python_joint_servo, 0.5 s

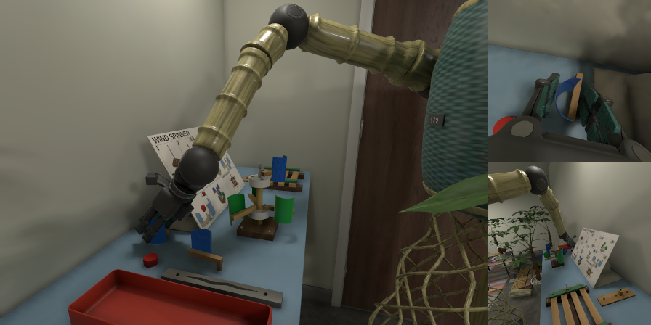R joints 109 -10 34 81 -107 -47 -59, 888 134 37, 62 -15 -77, -26 -97 -2, 46. Torso joints 697. Base. Camera 565 651 344, 16 -96 -23, -99 -16 0
arm.servo_j([1.901, -0.172, 0.602, 1.421, -1.865, -0.812, -1.027])
arm.gripper.move(0.046)
torso.move(0.697)
base.move(0.000, 0.000, 0.000)

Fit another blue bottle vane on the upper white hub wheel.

arm.servo_j([1.901, -0.172, 0.601, 1.423, -1.865, -0.812, -1.025])
arm.gripper.move(0.032)
